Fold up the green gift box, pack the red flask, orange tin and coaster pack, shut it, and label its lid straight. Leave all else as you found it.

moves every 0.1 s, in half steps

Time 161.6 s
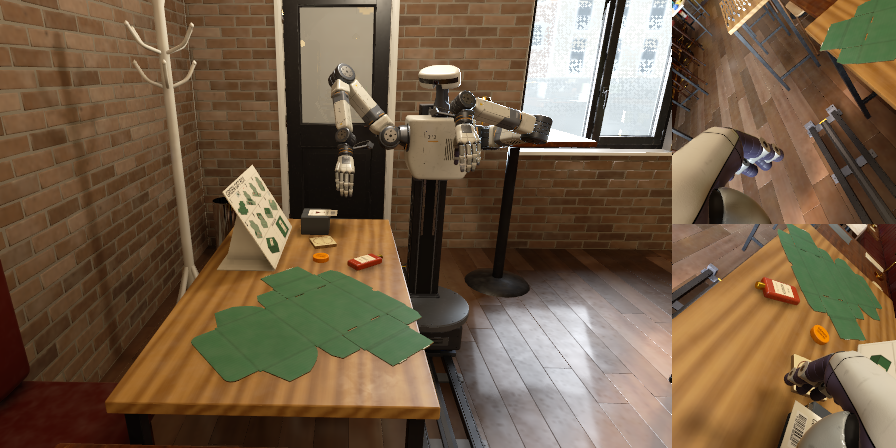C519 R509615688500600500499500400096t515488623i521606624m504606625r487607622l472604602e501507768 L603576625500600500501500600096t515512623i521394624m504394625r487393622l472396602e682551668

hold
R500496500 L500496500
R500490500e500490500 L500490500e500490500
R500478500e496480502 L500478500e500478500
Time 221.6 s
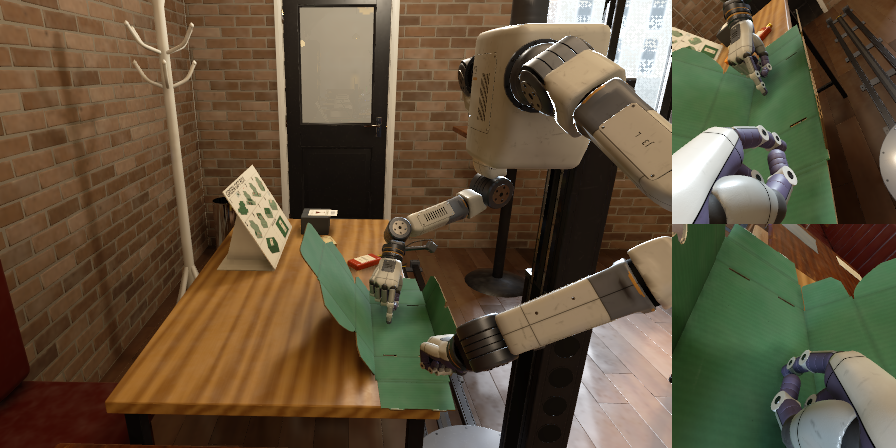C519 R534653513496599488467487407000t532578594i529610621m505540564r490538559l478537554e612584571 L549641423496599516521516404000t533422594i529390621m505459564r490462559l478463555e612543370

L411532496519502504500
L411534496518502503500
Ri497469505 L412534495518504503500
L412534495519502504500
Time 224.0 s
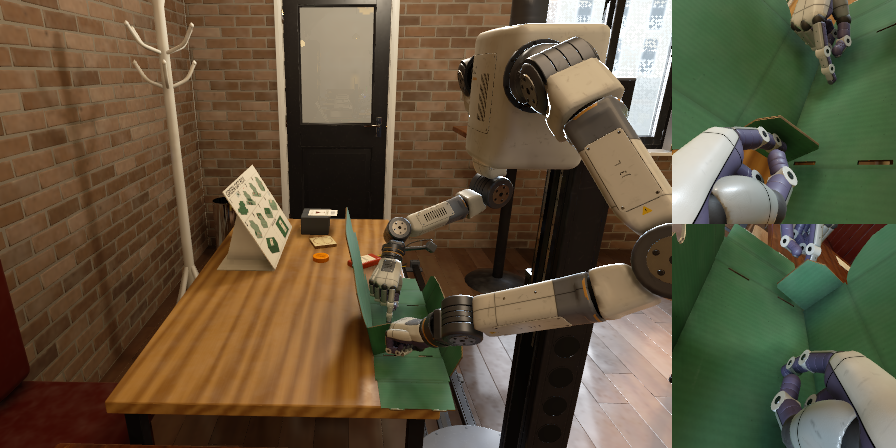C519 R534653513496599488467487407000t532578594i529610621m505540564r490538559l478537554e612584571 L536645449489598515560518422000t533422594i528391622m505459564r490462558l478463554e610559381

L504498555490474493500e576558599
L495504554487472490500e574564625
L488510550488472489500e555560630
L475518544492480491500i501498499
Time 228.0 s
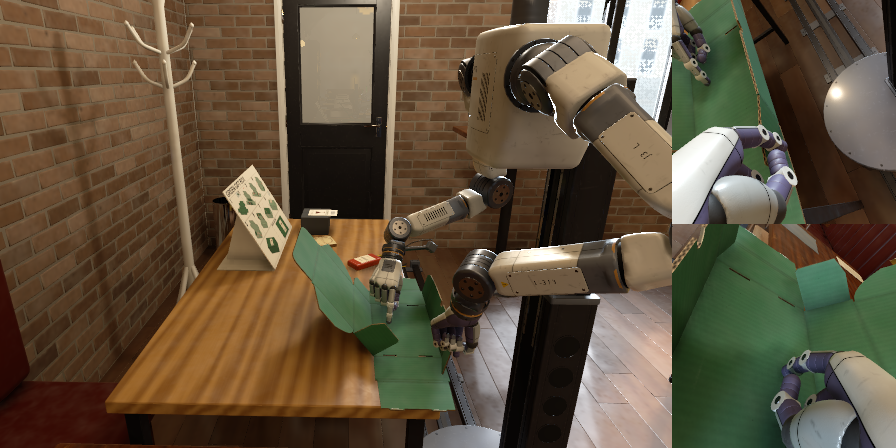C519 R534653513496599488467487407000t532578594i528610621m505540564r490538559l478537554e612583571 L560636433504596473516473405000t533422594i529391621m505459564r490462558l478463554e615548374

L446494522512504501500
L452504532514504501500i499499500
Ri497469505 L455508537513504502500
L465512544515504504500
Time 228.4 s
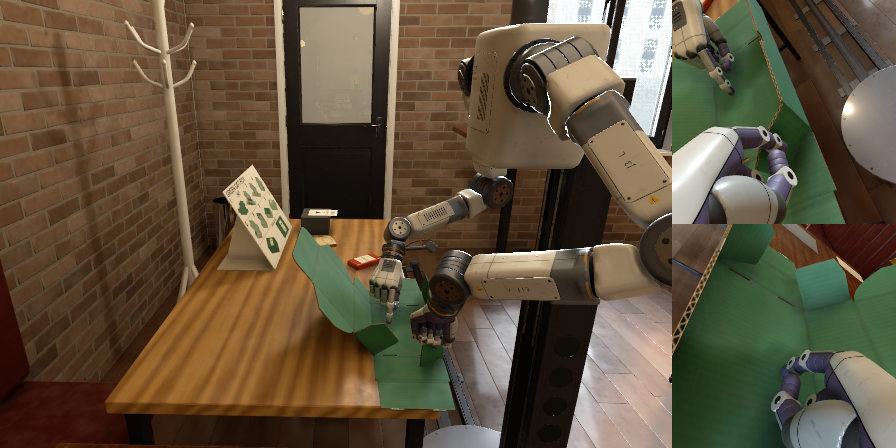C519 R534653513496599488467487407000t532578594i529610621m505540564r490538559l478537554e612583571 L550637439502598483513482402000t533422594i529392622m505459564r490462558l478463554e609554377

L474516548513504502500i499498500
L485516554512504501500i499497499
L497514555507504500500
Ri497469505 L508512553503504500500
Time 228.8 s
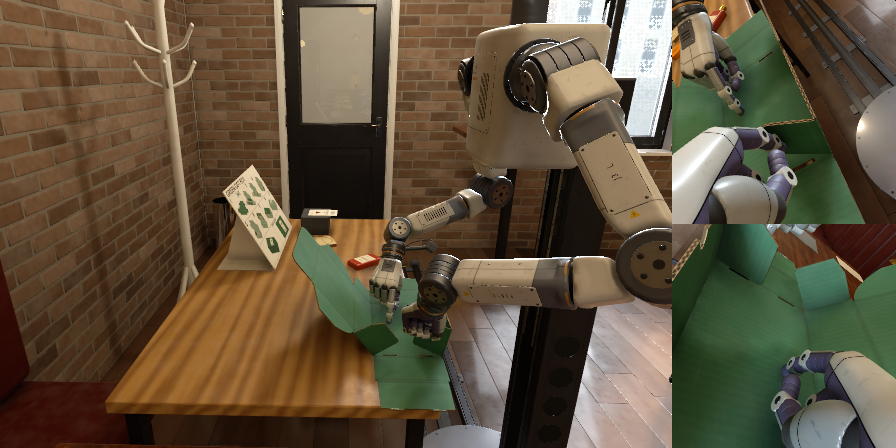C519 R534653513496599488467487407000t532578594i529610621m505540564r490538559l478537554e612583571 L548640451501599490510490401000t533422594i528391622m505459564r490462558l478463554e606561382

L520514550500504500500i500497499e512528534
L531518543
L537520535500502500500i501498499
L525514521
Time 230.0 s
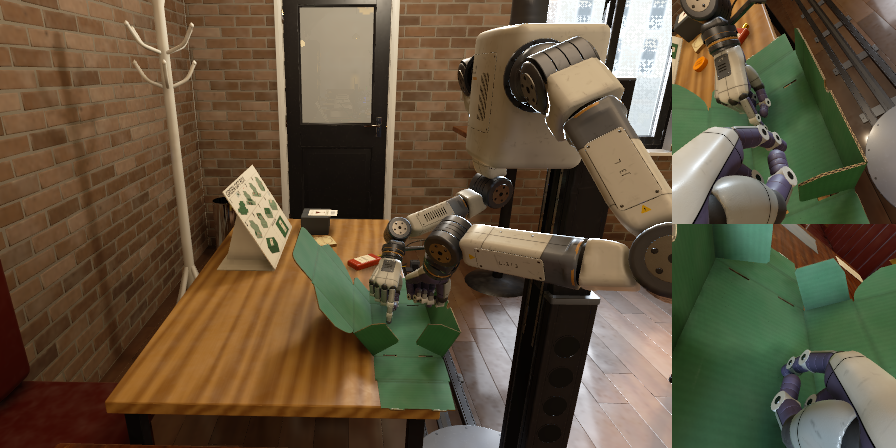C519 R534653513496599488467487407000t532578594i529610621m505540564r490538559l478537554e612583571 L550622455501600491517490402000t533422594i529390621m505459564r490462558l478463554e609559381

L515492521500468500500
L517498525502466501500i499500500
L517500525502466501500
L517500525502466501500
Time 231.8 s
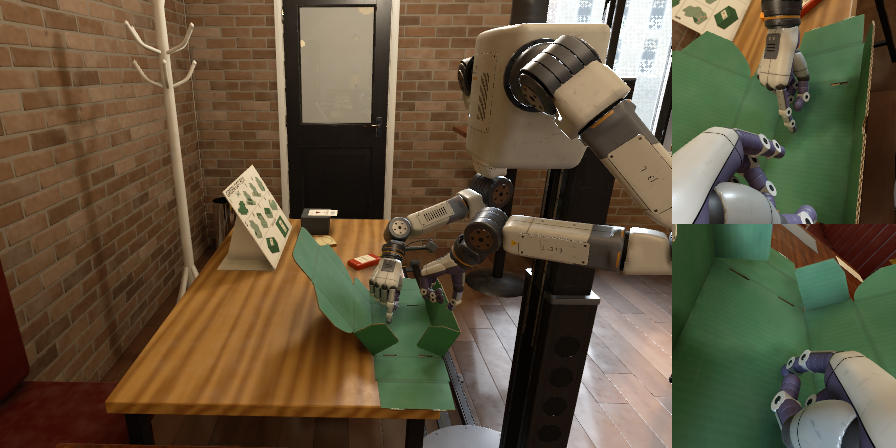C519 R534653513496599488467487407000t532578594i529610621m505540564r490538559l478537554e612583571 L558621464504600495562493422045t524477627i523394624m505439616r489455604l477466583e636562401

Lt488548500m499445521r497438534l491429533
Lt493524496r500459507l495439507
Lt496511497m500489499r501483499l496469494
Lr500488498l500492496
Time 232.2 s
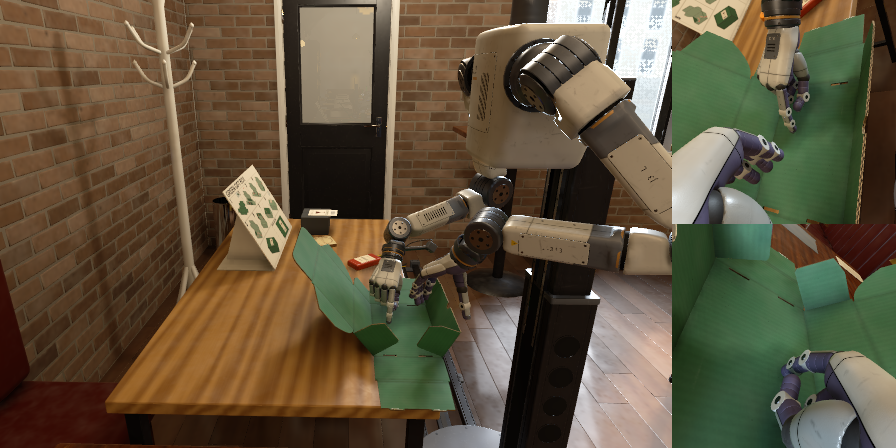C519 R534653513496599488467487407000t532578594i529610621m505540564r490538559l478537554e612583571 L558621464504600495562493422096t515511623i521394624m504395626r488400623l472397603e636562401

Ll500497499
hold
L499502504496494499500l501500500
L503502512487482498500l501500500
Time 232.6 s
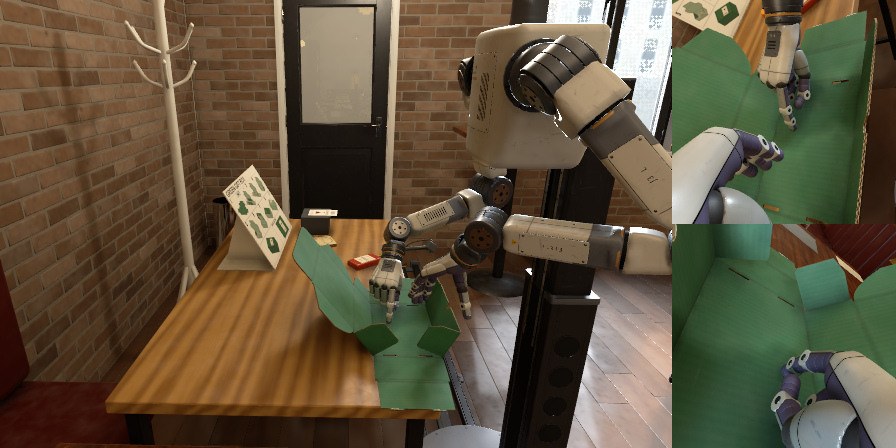C519 R534653513496599488467487407000t532578594i529610621m505540564r490538559l478537554e612583571 L558621465505600492565491424096t515512623i521394624m504394625r487393622l472396602e636562402

L505502521482472497500
L505500524480468497500
L506502522478468496500e535510603
L506502519477468498500e521508585
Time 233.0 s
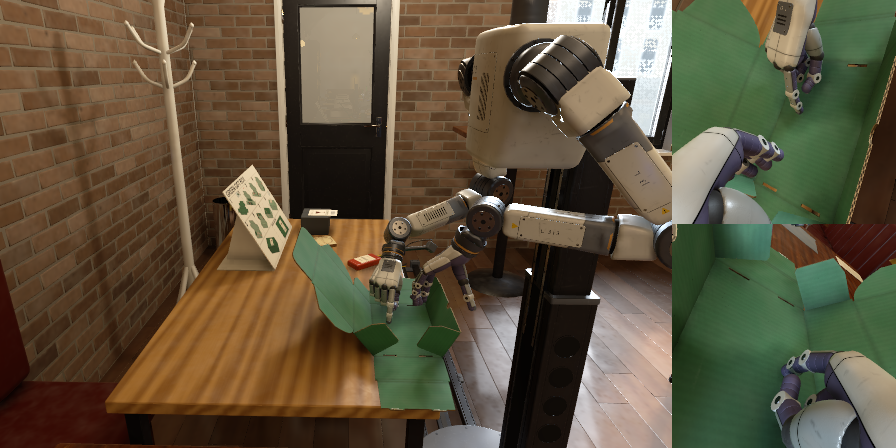C519 R534653513496599488467487407000t532578594i529610621m505540564r490538559l478537554e612583571 L560622469510597480580480443096t515512623i521394624m504394625r487393622l472396602e644565423

L504504518477468498500e507510568
L504504518478468496500e499512559
L503512522482470497500e489516544
L503532527486472499500e478520523
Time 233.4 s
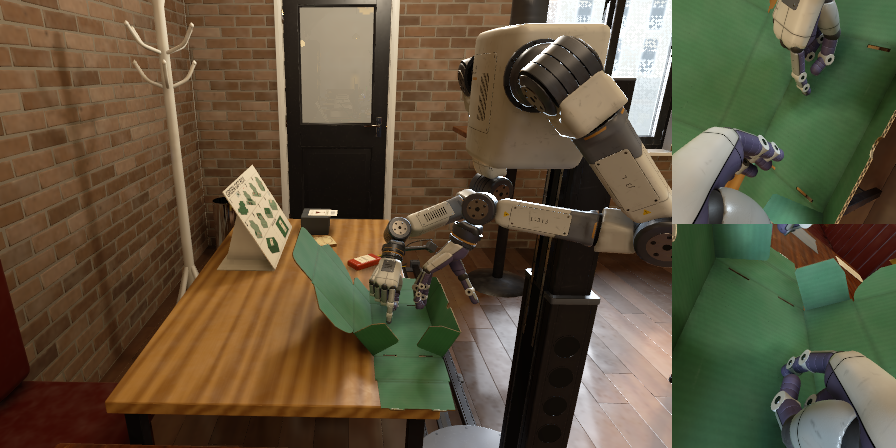C519 R534653513496599488467487407000t532578594i529610621m505540564r490538559l478537554e612583571 L562623473518593469590471466096t515512623i521394624m504394625r487393622l472396602e645568435

Ri496469505 L500560527491474498500e463528500
L498582526496478499500e448534479
L491586518498484499500e439538465
L480576510e431538459
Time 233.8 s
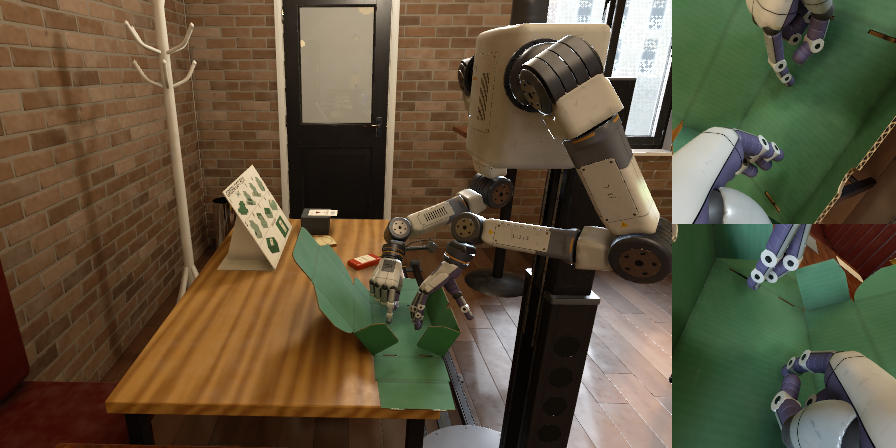C519 R534653513496599488467487407000t532578594i528610621m505540564r490538559l478537554e612583571 L561640477523592469593470481096t515512623i521394624m504394625r487393622l472396602e635575433

L468552503e430532460
L459528502e434526468
L459512502e446520482
L459508502
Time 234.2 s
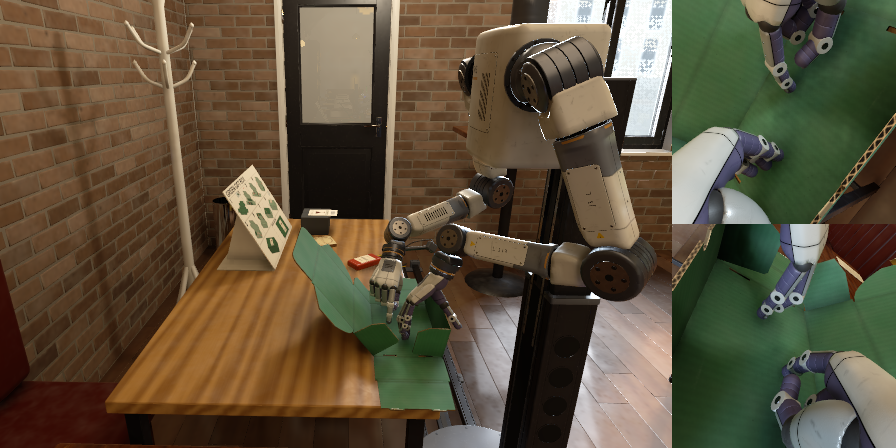C519 R534653513496599488467487406000t532578594i528610621m505540564r490538559l478537554e612583571 L554645477523592469593470481096t514516622i521394624m504394625r487393622l472396602e621580427

Ri497469505 L469508502t501495502
L480512500t501495502
L493518500t501495502
L498526499t502492503
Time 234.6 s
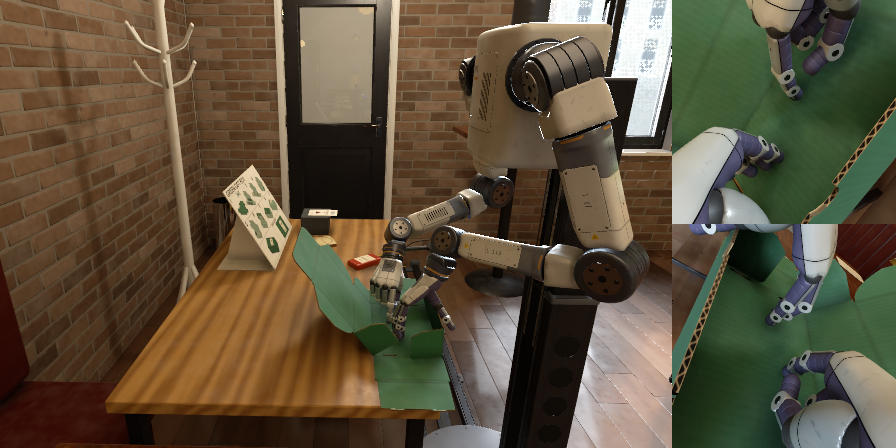C519 R535653513496599488467488407000t532578594i527610621m505540564r490538559l478537554e612583571 L551646478522593470594471480096t514518621i520396625m504394625r487393622l472396602e618582427

Ri498469505 L502530497t502491503
L501530496t503489504i502497499
Ri499469505 Lt503489504
Li504496499
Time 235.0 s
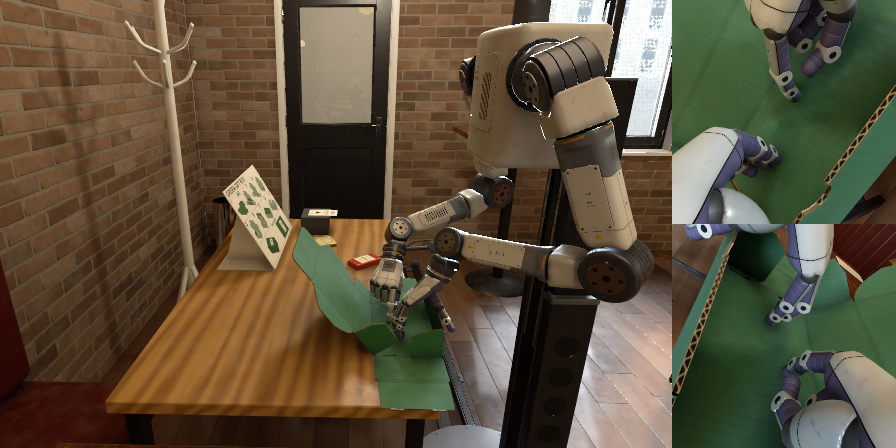C519 R534653513496599488466487407000t532578594i528610621m505540564r490538559l478537554e612583571 L551646478520594471594474480096t514515622i518396624m504394625r487393622l472396602e619581426

Lt503489504
R512510524
R523478539514498495500 Lt504488503i505496498
R524454555508498499500 Lt504487504i506496498
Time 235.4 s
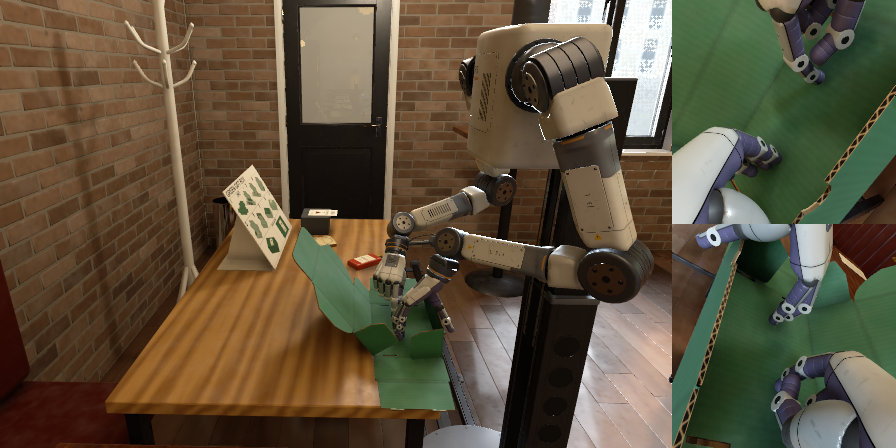C519 R538650518497600491467491406000t532577595i527586626m505540564r490538559l478537554e615582573 L551646478520594471594474480096t515512623i518396624m504394625r487393622l472396602e619581426

R516444562502496501500i499488501e534476548
R503458570494494501500i502516498e517476555 Li506499500
R494484582492494501500i502523496e498476563 Li507501502
R486500596489492502500i501521496e488476566 Li507504503
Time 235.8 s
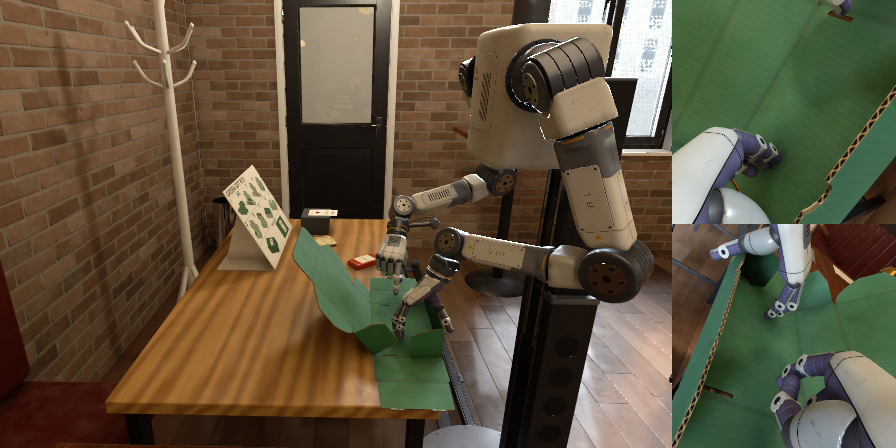C519 R539643534495599486470485406000t532577594i529601624m505540564r490538559l478537554e619577585 L551646478519594471595474480096t516512623i519396625m504394625r487393622l472396602e619581426

R482506599489492502500i500512497e483478557 Li507505502
R481506600488492503500e479482549 Li508503500
R482508599488490503500e478484543
R468518583485492504500e462498524 Lt501490503i508503501
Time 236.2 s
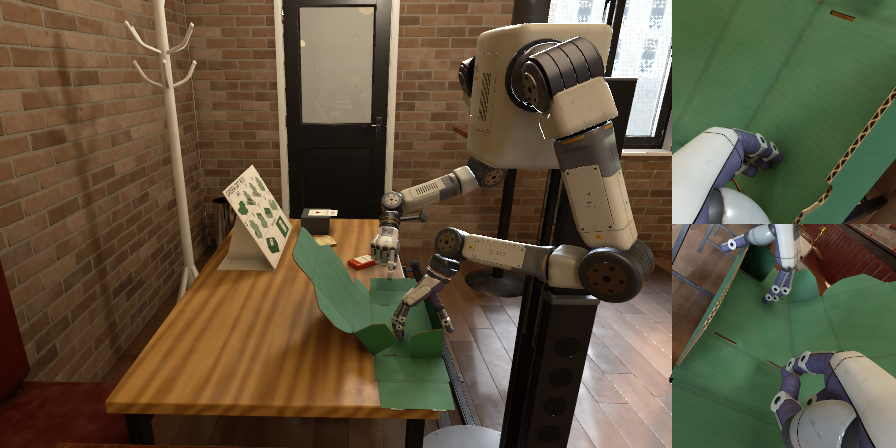C519 R536644554494597476477476406000t532578594i528609622m505540564r490538559l478537554e615573596 L551646478519594471595475480096t516513623i520396624m504394625r487393622l472396602e619581426

R444534558480496503500i500501499 Li507507503
R427546535480500503500 Li507509503
R417552525479500505500 Lt501489503
R414542509485500504500 Lt501488503
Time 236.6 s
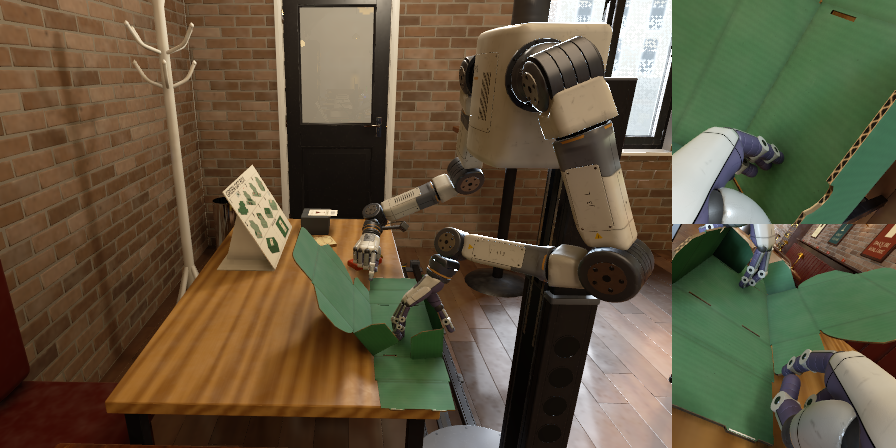C519 R521652561490592462479460411000t532578594i528610621m505540564r490538559l478537554e598578594 L551646478519594471595475481096t516514622i520397625m504394625r487393622l472396602e619581426

R416524483493500500500 Li507509502
R431512452 Lt500491502i507509502
R460510426 Li507510502
R492502434 Lt499494501i507511503
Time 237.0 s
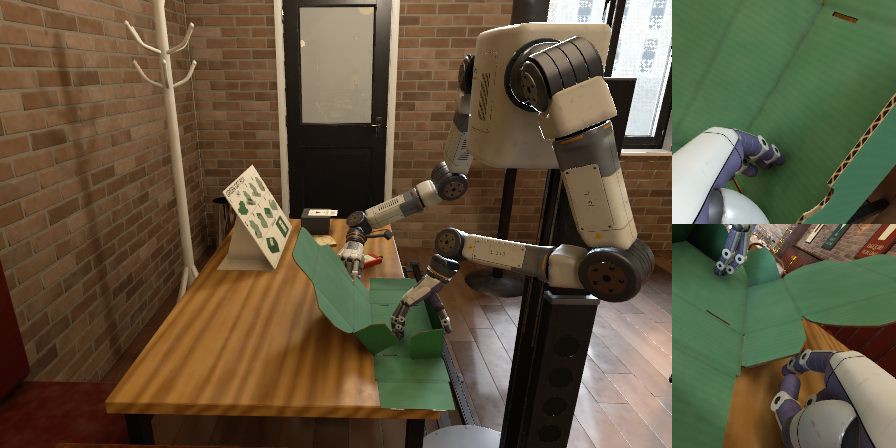C519 R510654550491591460479459411000t532578594i528610621m505540564r490538559l478537554e585581587 L551646478518594471595476480096t516510623i520399625m504394625r487393622l472396602e620581426

R519484471502502501500 Lt499497500i507512503
R538474503504508501500
R546472509508516496500 Li507510502
R547474497511522496500i501500500
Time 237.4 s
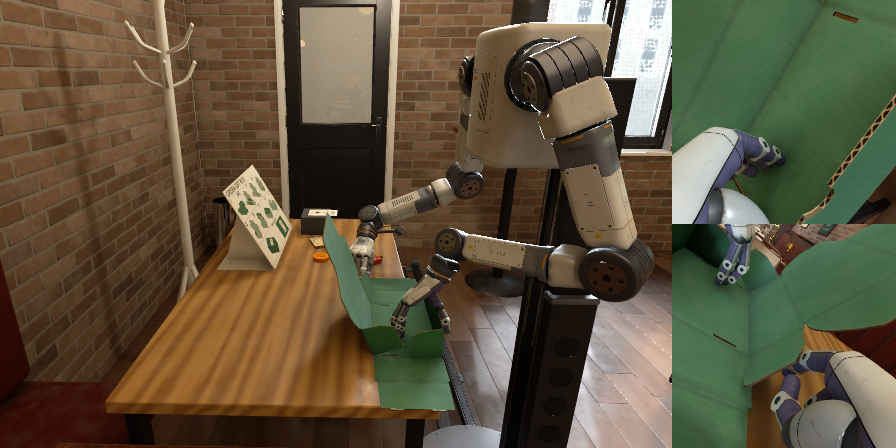C519 R518649549489593465472463411000t532578594i528610621m505540564r490538559l478537554e597580588 L550646478518594471595476481096t516509623i520399626m504394625r487393622l472396602e620581426

R547478487511524496500
R547484480511524496500 Li507511502
R545488476509524494500i501500500
R545490469509524494500
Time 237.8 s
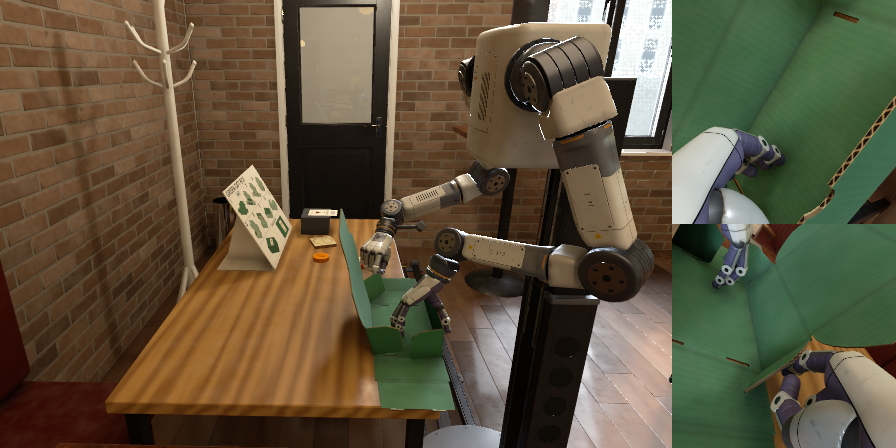C519 R529645545487596475455471415000t532578594i528609621m505540564r490538559l478537554e615577588 L550646478518594471595476481096t516510622i521399625m504394625r487393622l472396602e619581426

R542492464509524494500 Li508510502
R538496459510522493500i502501500 Lt499498500
R532500454510522493500
R522502449510524493500 L505526496
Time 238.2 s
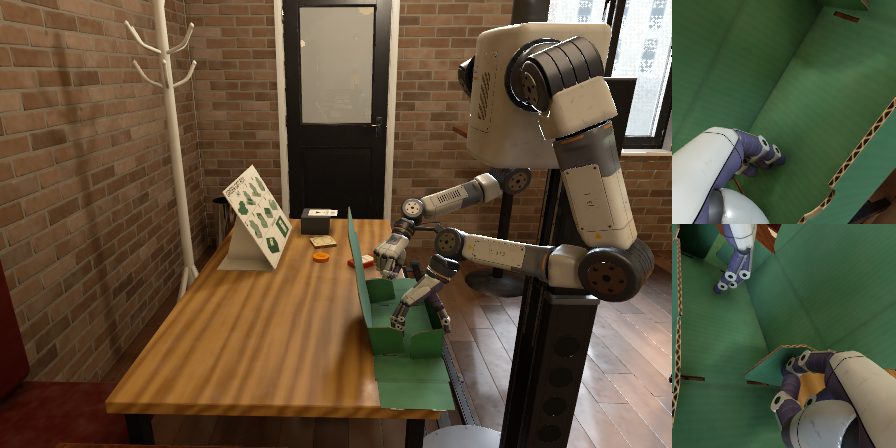C519 R537644537488598484440480423000t532578594i529609622m505540564r490538559l478537554e628575580 L550646478518594471595476481096t516509622i521399625m504394625r487393622l472396602e620581426

R512502444512526491500 Lt498499501
R500504440510528490500i501502500e524508411
R491506441510528490500e511510411
R480512450510524490500i500502499e494512424
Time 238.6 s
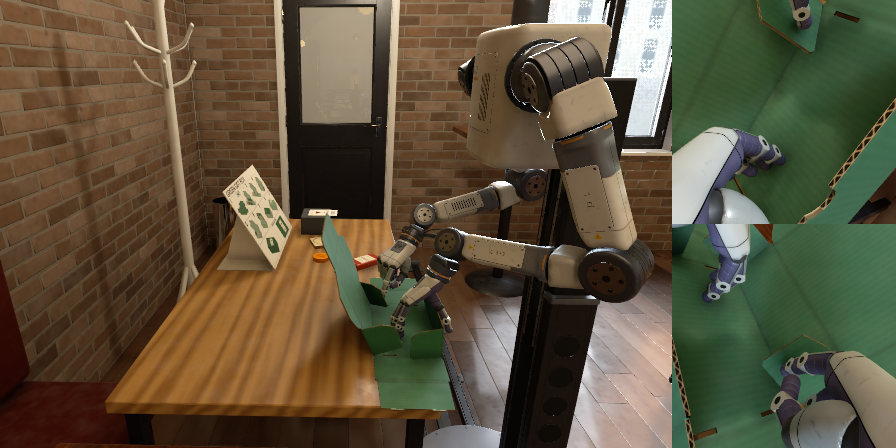C519 R538645525492599493424489436000t532578594i530610622m505540564r490538559l478537554e634576562 L550646478518594471595476481096t515512622i521399625m504394625r487393622l472396602e620581426

R469520457506518492500i500501499e476516448
R469522472e472514477
R482514487501502498500i500502499e484508491
R498490503i500501500e503500517
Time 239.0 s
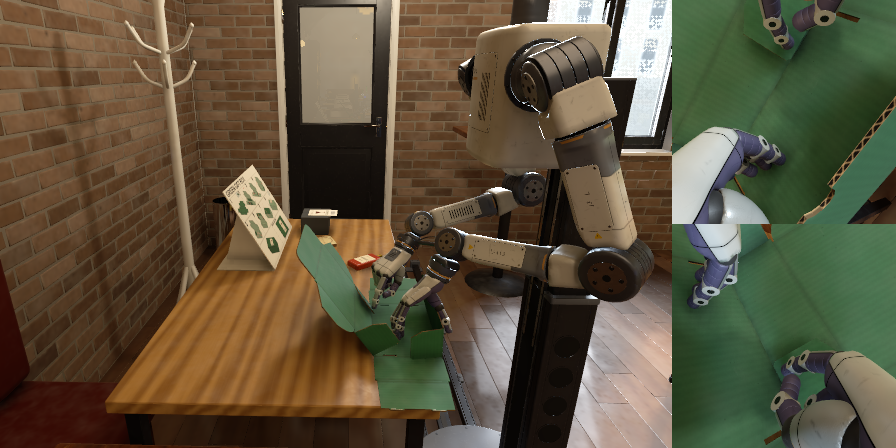C519 R534648520494600496420493440000t532578594i530611621m505540564r490538559l478537554e630578555 L550646478518594471595476481096t515511623i521399625m504394625r487393622l472396602e620581426

R512460514500498500500e516490552
R517440520499494502500i499500500e518482580 Li507510502
R516432522498492503500i499499500e513478590 Lt500497500
R513432522496490502500e510478577
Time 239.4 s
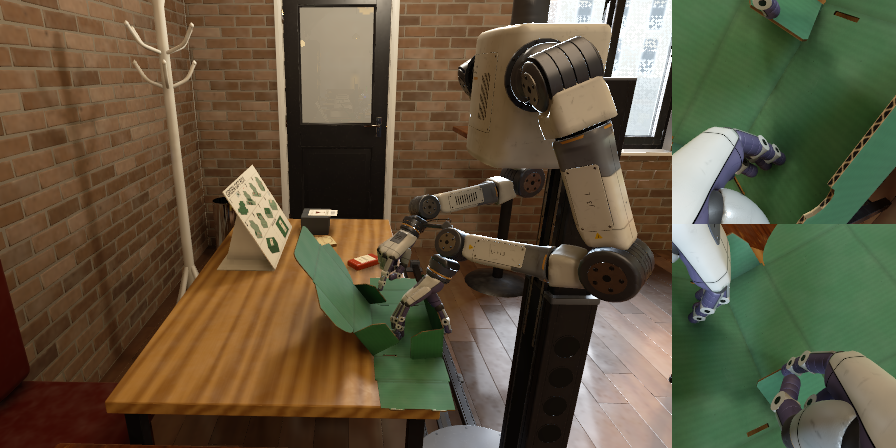C519 R538634524492600494423490437000t532578594i529610621m505540564r490538559l478537554e633575569 L550646478518594471595476481096t515509623i521399625m504394625r487393622l472396602e620581426

R512432521496490502500e511478563
R506446515496492502500e507482545
R502474507e502492524
R496496502500498500500e500500507
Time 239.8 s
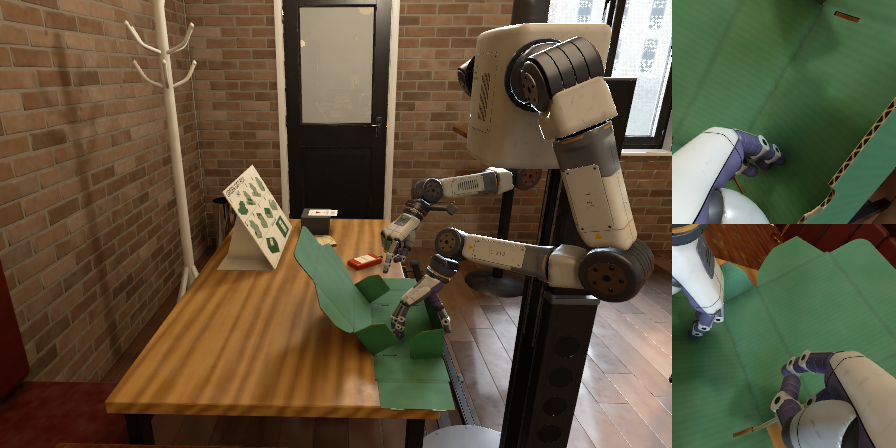C519 R540625527491599492426488434000t532578594i529610621m505540564r490538559l478537554e635572579 L550646478518594471595476481096t516509622i521399625m504394625r487393622l472396602e620581426

Re498502499
hold
Li506510502
R502498507501494498500
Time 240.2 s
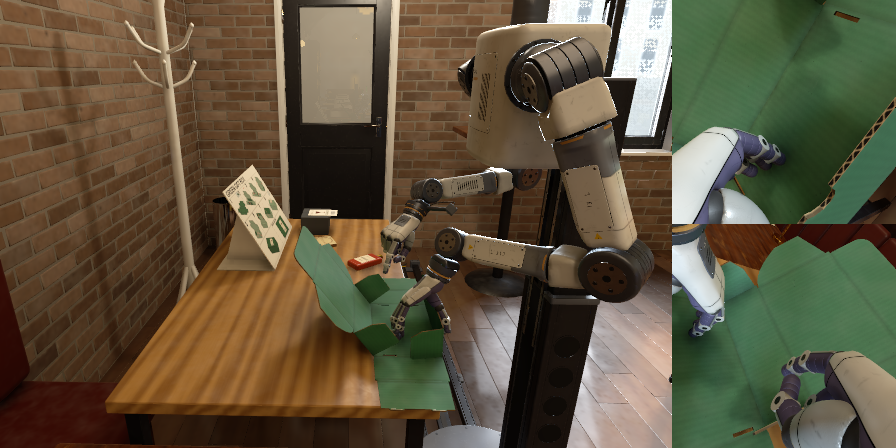C519 R540625527491599492427488433000t532578594i529610621m505540564r490538559l478537554e635572579 L550646478518594471595476481096t516509622i521399625m504394625r487393622l472396602e620581426

R516492519506480495500 Lt498498500
R526488529510468493500
R531486533513464492500 Lt498499501
R531486533512464491500
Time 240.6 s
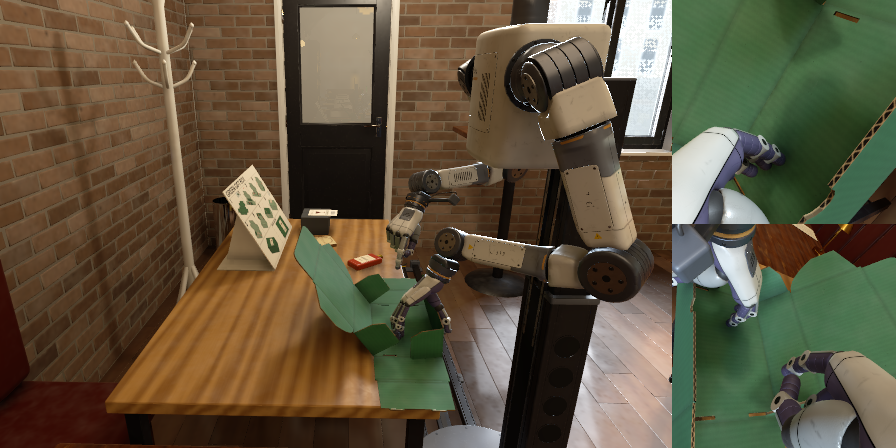C519 R547622533496600499443497418000t532578594i529610621m505540564r490538559l478537554e631568592 L550646478518594471595476481096t515512622i521399625m504394625r487393622l472396602e620581426

R532486531512464491500
R530486530510462493500e471470563
R530486530510462493500e470470557
R535490531510468493500
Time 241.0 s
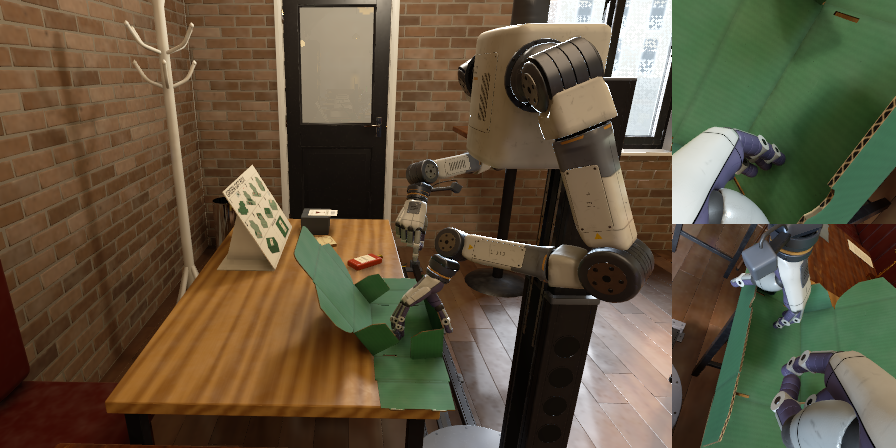C519 R554619540500600506467506406000t532578594i529610621m505540564r490538559l478537554e624561606 L550646478518594471595476481096t515512622i521399625m504394625r487393622l472396602e620581426

R545504533509476494500
R552524534506482495500
R553550529
R541572523 Lt500496501
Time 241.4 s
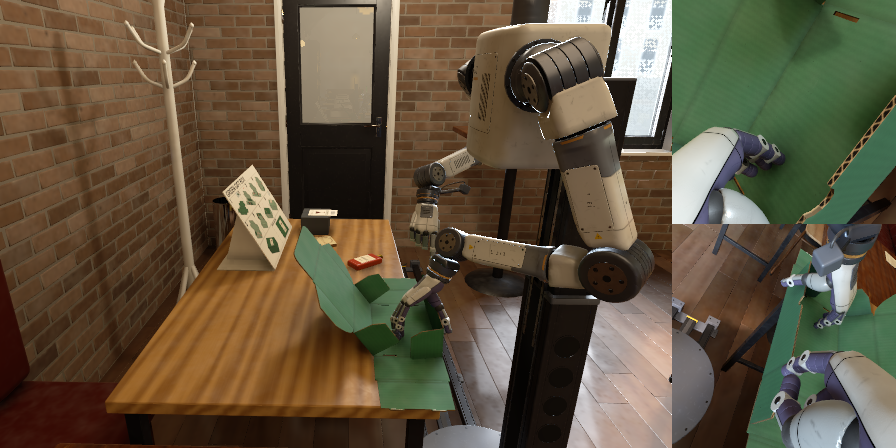C519 R566626546502599510477510403000t532578594i529610621m505540564r490538559l478537554e626552614 L551646478518594471595476481096t515511623i521399625m504394625r487393622l472396602e620581426

R519592511e514512481
R490584507e493532475 Lt500497500
R462544511
R445512514500498500500 Lt499498500
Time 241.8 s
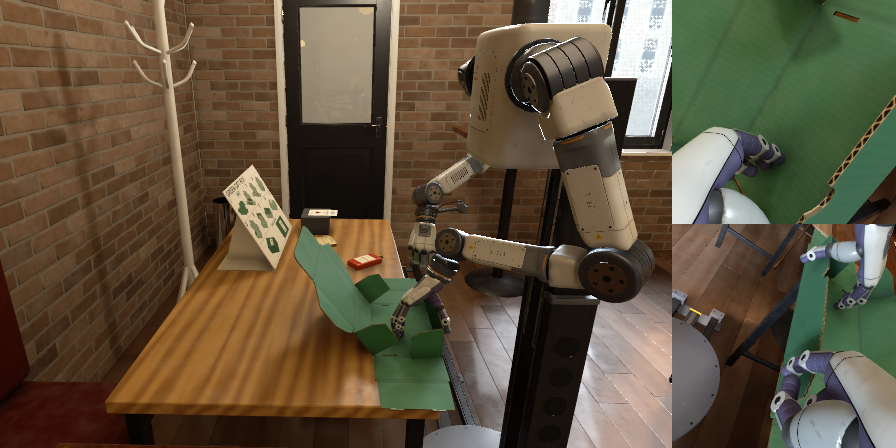C519 R563639549502599510477511403000t532578594i529610621m505540564r490538559l478537554e625556611 L550646478518594471595476481096t516509623i521399625m504394625r487393622l472396602e620581426

R438502506500496500500 Lt499498501
R439502495500496500500 Lt499498501
R440500480500496500500i499499500
R444500471500496500500
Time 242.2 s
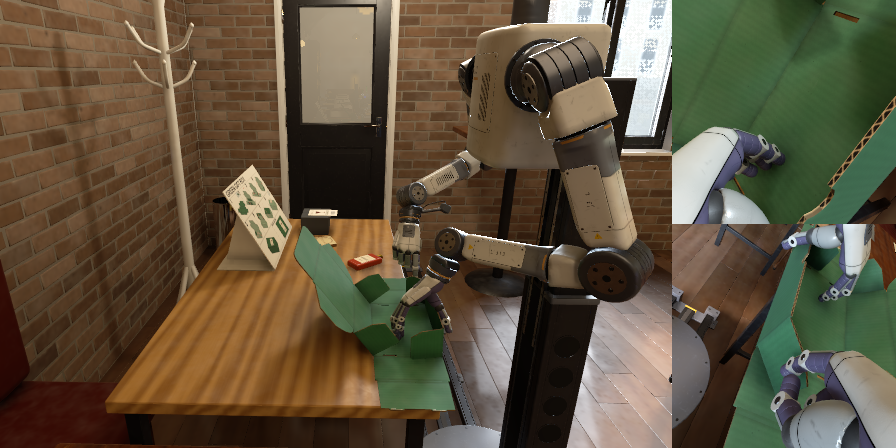C519 R551639546501599510481510402000t532578594i530609622m505540564r490538559l478537554e616562610 L550646478518594471595476481096t515511622i521399625m504394625r487393622l472396602e620581426

R451500462500496500500
R463500453501496498500
R473500445500496497500e477538458
R487500443498496499500i499503499e488534459
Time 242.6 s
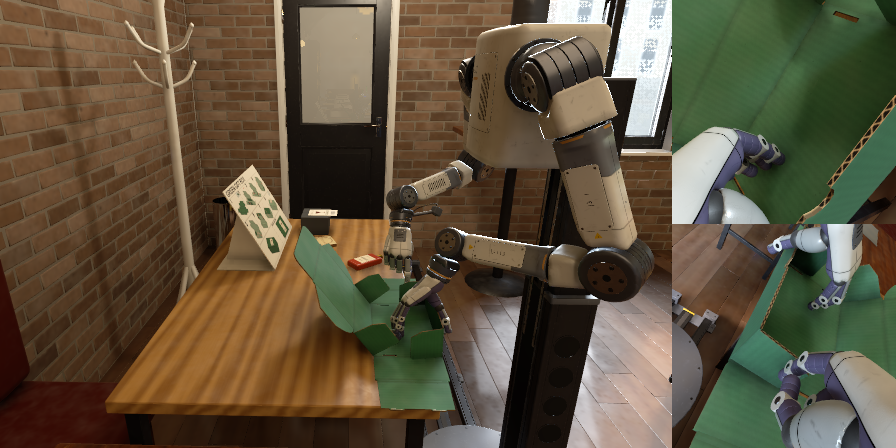C519 R545639537502599511484511402000t532578594i529601624m505540564r490538559l478537554e609570603 L551646478518594471595476481096t515510623i521399625m504394625r487393622l472396602e620581426

R500502440500496500500e497528460
R516502435500496500500i500515495
R528500446i500508497
R530502463500498500500i500506498 Lt500497501
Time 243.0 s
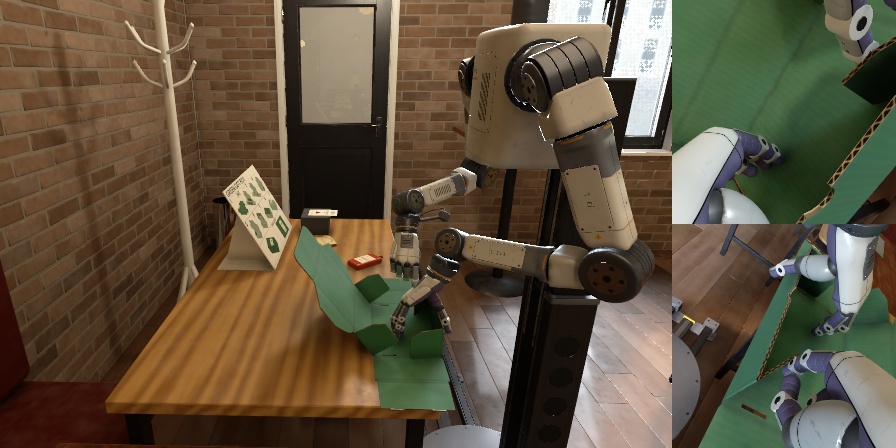C519 R550639525501599511487511401000t532578594i527611621m505540564r490538559l478537554e610575596 L551646478518594471595476481096t516510623i521399625m504394625r487393622l472396602e620581426

R515502484i501504499
R496488502 Li507511503
R478458516i501500500
R471440529498502499500i501498500 Lt500497500
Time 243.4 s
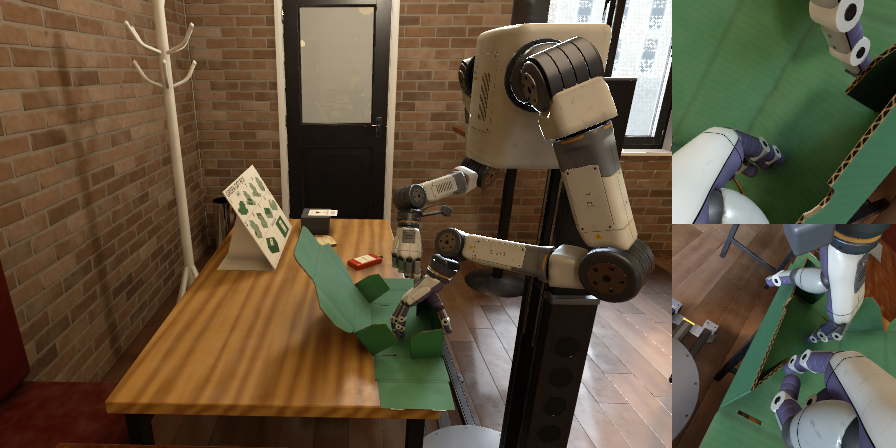C519 R549633526500599511487511401000t532578594i528614620m505540564r490538559l478537554e610574596 L551646478518594471595476481096t516511623i521399626m504394625r487393622l472396602e620581426

R479440539498504499500i501498501e497480535
R495458551496506499500i501497501e515468541
R513484567494510501500i500498501e535450553 Lt499498500i507510502
R525504578493512500500e546434562
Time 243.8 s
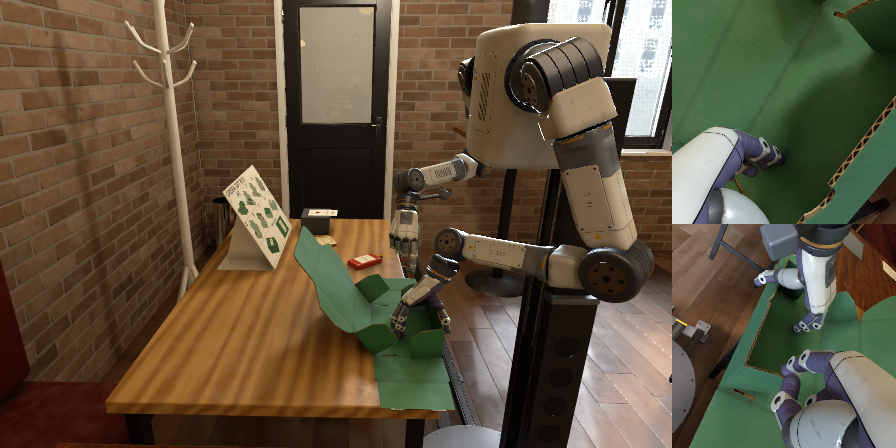C519 R550626538501600507481507402000t532578594i529611621m505540564r490538559l478537554e613567606 L550646478518594471595476481096t516509622i521399626m504394625r487393622l472396602e620581426

R528512583492512501500i500499500e548424560
R528514583492512501500e543420557
R528514583492510501500e535420551
R521510565494508501500 Lt498499501
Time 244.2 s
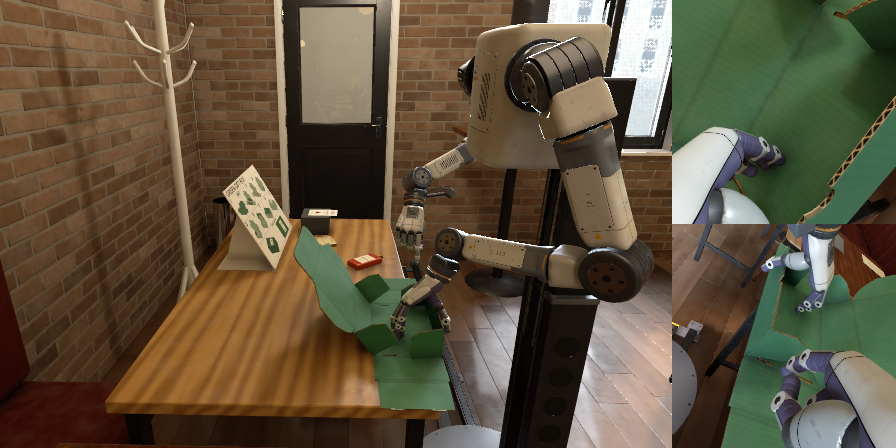C519 R556628555500600501474501404000t532578594i529610621m505540564r490538559l478537554e622551618 L550646478518594471595476481096t516509622i521399626m504394625r487393622l472396602e620581426

R507506535497506500500
R498502509
hold
hold
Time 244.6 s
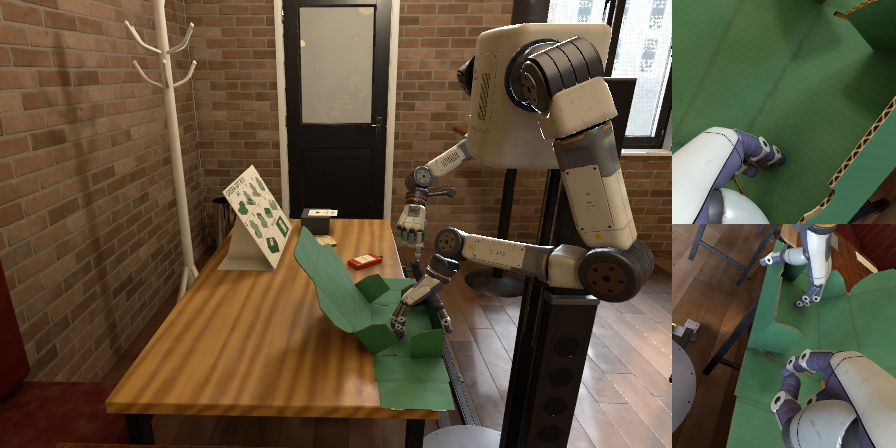C519 R557628557500600500472500404000t532578594i529610621m505540564r490538559l478537554e623546620 L550646478518594471595476481096t515512622i521399626m504394625r487393622l472396602e620581426

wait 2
R493502500
R491502498
R493502500 Lt500497500
R494502501
